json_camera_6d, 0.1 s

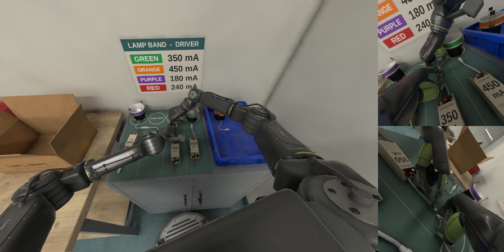R -77 -5 735, -10 57 82, -95 18 -24, 0, tips 17 34 107, 19 54 108, 6 43 65, -10 40 58, -21 40 53. L -79 73 662, 23 50 84, 10 84 -53, 0, tips 33 -78 95, 29 -112 121, 5 -40 64, -10 -38 59, -22 -37 54. Base. Head -20 48. Camera 1444, 0 -67 -74
{"right": {"position": [-0.077, -0.005, 0.735], "rotation": [0.286, 0.802, -0.524, -0.954, 0.184, -0.239], "gripper": 0.000, "thumb": [0.017, 0.034, 0.107], "index": [0.019, 0.054, 0.108], "middle": [0.006, 0.043, 0.065], "ring": [-0.010, 0.040, 0.058], "little": [-0.021, 0.040, 0.053]}, "left": {"position": [-0.079, 0.073, 0.662], "rotation": [0.968, -0.206, -0.146, 0.099, 0.842, -0.530], "gripper": 0.000, "thumb": [0.033, -0.078, 0.095], "index": [0.029, -0.112, 0.121], "middle": [0.005, -0.040, 0.064], "ring": [-0.010, -0.038, 0.059], "little": [-0.022, -0.037, 0.054]}, "base": [0.000, 0.000, 0.000], "head": [-0.342, 0.841]}

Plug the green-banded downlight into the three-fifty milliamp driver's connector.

{"right": {"position": [-0.078, -0.005, 0.737], "rotation": [0.251, 0.811, -0.529, -0.963, 0.153, -0.223], "gripper": 0.000, "thumb": [0.020, 0.052, 0.096], "index": [0.023, 0.036, 0.095], "middle": [0.006, 0.043, 0.064], "ring": [-0.010, 0.041, 0.058], "little": [-0.021, 0.041, 0.052]}, "left": {"position": [-0.080, 0.087, 0.672], "rotation": [0.971, -0.208, -0.120, 0.099, 0.802, -0.589], "gripper": 0.000, "thumb": [0.033, -0.078, 0.095], "index": [0.024, -0.094, 0.126], "middle": [0.005, -0.040, 0.064], "ring": [-0.010, -0.038, 0.059], "little": [-0.022, -0.037, 0.054]}, "base": [0.000, 0.000, 0.000], "head": [-0.342, 0.841]}
